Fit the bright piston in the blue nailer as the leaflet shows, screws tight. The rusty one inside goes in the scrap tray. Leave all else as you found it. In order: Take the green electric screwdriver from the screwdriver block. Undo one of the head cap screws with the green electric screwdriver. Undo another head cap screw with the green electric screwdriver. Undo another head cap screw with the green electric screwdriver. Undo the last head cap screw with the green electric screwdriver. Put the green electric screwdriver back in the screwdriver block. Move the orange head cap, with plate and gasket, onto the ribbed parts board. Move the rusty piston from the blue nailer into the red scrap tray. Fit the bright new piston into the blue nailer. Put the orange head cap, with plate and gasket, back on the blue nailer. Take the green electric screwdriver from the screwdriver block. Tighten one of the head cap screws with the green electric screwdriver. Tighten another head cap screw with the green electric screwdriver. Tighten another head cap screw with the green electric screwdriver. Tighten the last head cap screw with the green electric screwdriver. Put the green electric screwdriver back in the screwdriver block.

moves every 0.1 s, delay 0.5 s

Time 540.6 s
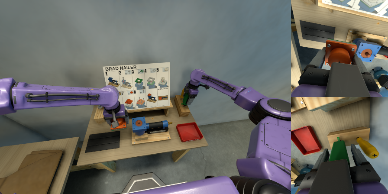C547 R578639375500600500495500600072e608571297 L460627318500600501599500513080e401534274

R500498500 L469560494e490532507
R500488500 L474549496e491527505
R500476500 L480537496
R500458500 L488521498
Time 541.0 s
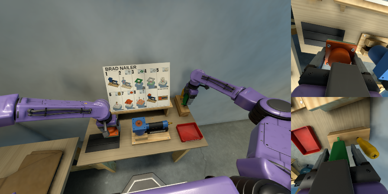C547 R578640375500600500495500600072e608571297 L447646316500600500599500513080e392543273

R500446499500501500500e501483496 L494510498
R496441496499505499500e498480498
R491446493498510498500e496480499
R484458489497516496500
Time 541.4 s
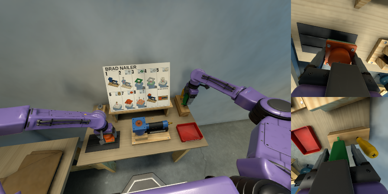C547 R578638375500600500495500600072e608571297 L437665314500600500599500514080e388553275

R478471486496520496500
R471482482496523495500
R466488479496524495460
R462492476496524495460
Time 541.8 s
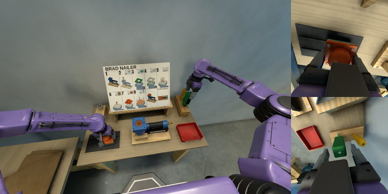C547 R578622375500600500498500600072e608566296 L435669314500600500599500514080e387556276

R457495474496524495462e486486506
R453498471495524495500
R449501469495524495500
R446503467495524496500
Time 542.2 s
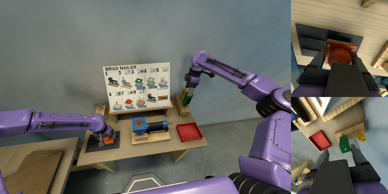C547 R571613370504600496519503598072e606560297 L435669314500600500599500514080e387556276

R443505466496525496500
R441506465496525496500e472484510
R439508464496525495500e468486511
R438510463496524496500e466488511
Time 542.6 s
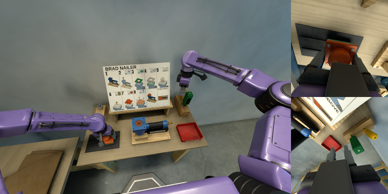C547 R557611362508599490545506589030e601554298 L435669314500600500599500514080e387556276

R438511463496524496500e463488511
R438511463496524496500e461489510
R438511462496524496500e458490509
R439511462495524496500e457492508
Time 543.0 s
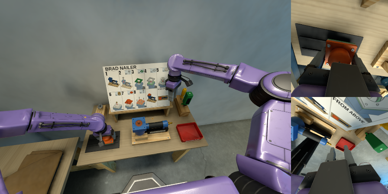C547 R539613351509598483567506574030e594548301 L435669314500600500599500514080e387556276

R440511463495524496500e457494506
R442510465496524496500e458496505
R447510467496523496500e460498503
R456508473497519497500e468499502
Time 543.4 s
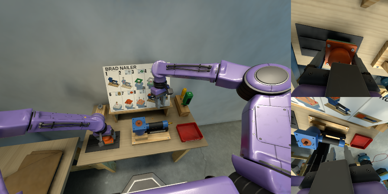C547 R516617338509597476586505550030e579544305 L435669314500600500599500514080e387556276

R467505480498514498500
R480503488499509499500
hold
hold
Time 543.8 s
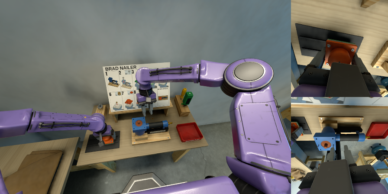C547 R500620328507595470596502529030e568542307 L435669314500600500599500514080e387556276

hold
hold
hold
hold
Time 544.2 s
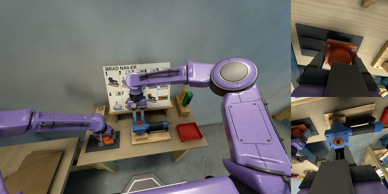C547 R489622322505594466599499514030e559541307 L435669314500600500599500514080e388556276

hold
hold
R501500500
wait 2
R501508500 L501504499
R502517500500499501500 L502510499500501500500
R502524500 L502514499
R501524500 L501514500
R501517500
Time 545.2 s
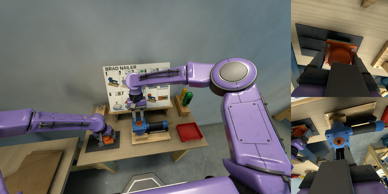C547 R489622322505594466599500513030e558541307 L435669314500600500599500514080e387556276

R500509499 L500504499
R500503499500500500500
hold
hold
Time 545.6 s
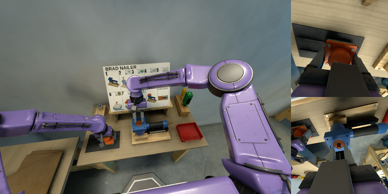C547 R490627322504594466599500514030e558543308 L435672314500600500599500513080e388557277

R500500500500500500470 L500500500500500500514
hold
hold
hold
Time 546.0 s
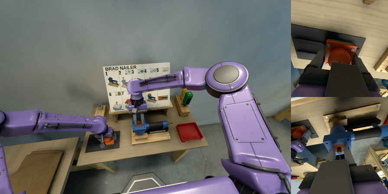C547 R490630322504594466599500514030e558545309 L436674314500600500599500513080e389558278

L500494500
L500483500e496492493
R500496500 L500468500e493484486
R500490500 L500455500e490477480
R500481500e504494497 L492452505e488477476
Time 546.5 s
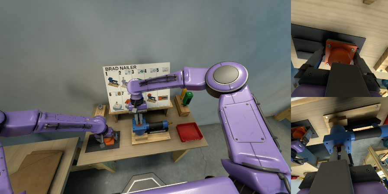C547 R489630322504594466599500514013e558545309 L435674314500600500599500513094e389558278

R501472500 L480456513e486483475
R501462499 L465465524e484492476
R501452500 L454475534e485502482
R502446501 L449482544e491507492
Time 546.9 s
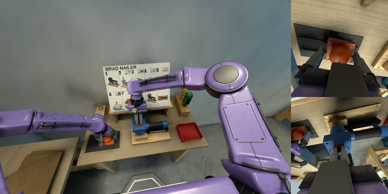C547 R490630322504594466599500514013e558545309 L435666314500600500599500513094e387554275

R505444503500499500500 L450488552e498511504
R516452506503496502500 L457491559500500501460e507512516
R534464510506492505500 L465491564501500501460e515514526
R551477515510488508500 L473492568501500501460e523516534
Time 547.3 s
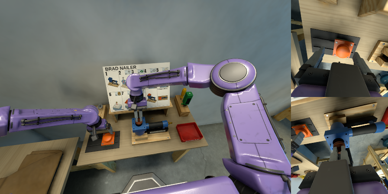C547 R489621322504594466599501514013e559542308 L429655318500600500599500513094e383550269

R563488518512485510500 L480491571501500501478e530519539
R567497519514484511500 L486491572e537523543
R568505518515483511500 L491491572e544529544
R567513516515483511500 L495493564
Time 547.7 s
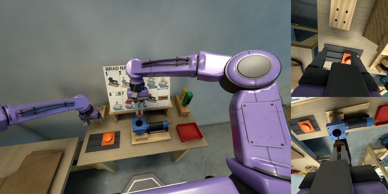C547 R492605323504595468599501516013e562535304 L414651335500600500599500513061e382553268

R566519514515483511500 L498494552
R565526512515483511500 L501496535501500500500
R564532509515483511500 L502498520
R561536506515483511500
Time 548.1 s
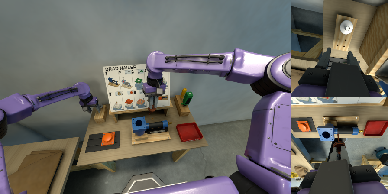C547 R511600328497598481595509531013e582534299 L406648357500600500599500513054e390559279

R558540503514483511500
R556542500514483510500
R554545498514484510500
R553546495514484510500
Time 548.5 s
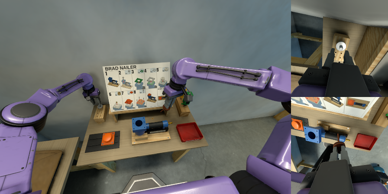C547 R532606333486599496585514550013e606544289 L405645373500600500599500513032e404568291

R552547493514484511500
R550548490515484511500e510548431
R549548487515484511500
R548548484515484510500
